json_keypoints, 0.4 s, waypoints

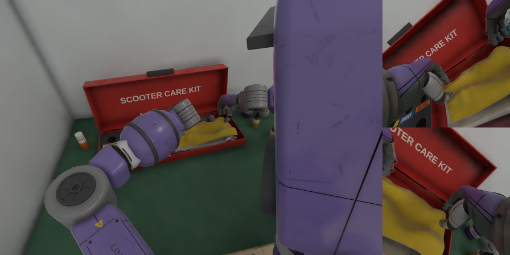R 561 -278 54, 17 -5 -98, 94 -31 18, 27, tips 15 26 124, 21 68 126, 4 68 125, -13 68 122. L 611 -95 54, 17 -7 -98, -91 37 -18, 27, tips 15 -26 124, 21 -68 125, 4 -68 125, -13 -68 121. Base. Camera 163 197 550, 58 -45 -68, -61 -79 0
{"right": {"points": [541.0, -271.8, 172.5, 539.4, -270.9, 50.3, 583.5, -285.3, 58.7], "thumb": [15.2, 25.8, 124.5], "index": [20.8, 68.0, 125.6], "middle": [3.9, 67.9, 125.4], "ring": [-12.8, 67.7, 121.9]}, "left": {"points": [590.7, -87.4, 172.3, 589.4, -86.6, 50.0, 632.2, -104.0, 58.5], "thumb": [14.9, -25.7, 124.2], "index": [21.1, -67.5, 125.4], "middle": [3.9, -67.6, 125.3], "ring": [-12.6, -68.0, 121.4]}, "base": [0.0, 0.0, 0.000]}

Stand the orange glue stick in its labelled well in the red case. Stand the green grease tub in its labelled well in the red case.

{"right": {"points": [541.9, -271.7, 185.4, 536.9, -269.6, 62.5, 587.7, -286.3, 72.2], "thumb": [15.2, 21.0, 124.5], "index": [20.9, 72.8, 125.5], "middle": [3.9, 73.0, 125.4], "ring": [-12.8, 73.3, 122.0]}, "left": {"points": [592.2, -87.7, 185.9, 587.1, -85.4, 62.9, 637.5, -105.8, 72.8], "thumb": [14.9, -20.5, 124.2], "index": [21.1, -73.2, 125.3], "middle": [3.9, -73.1, 125.3], "ring": [-12.6, -73.7, 121.5]}}
